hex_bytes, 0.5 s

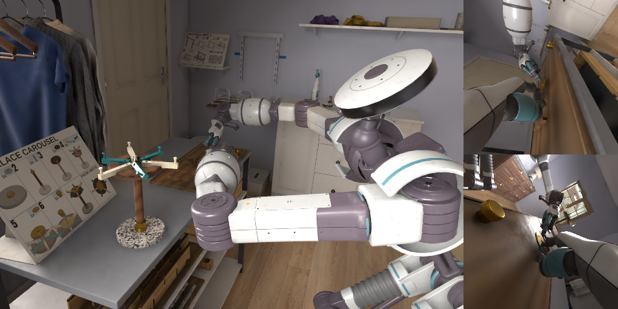R -112 621 1580, -51 83 -23, 0 -27 -96, 0, tips 44 96 117, 42 133 151, 7 49 80. L -122 618 1327, -63 73 26, -10 26 -96, 0, tips 45 -96 117, 41 -131 151, 7 -49 81. Base. Camera 1469, 1 37 93, 100 -4 0

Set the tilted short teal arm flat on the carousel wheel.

7FB803801800800800FFF8008008007F181B7EC8008008007FA8047FE800800800FFF8008008007FB7C47DE800800800800800800
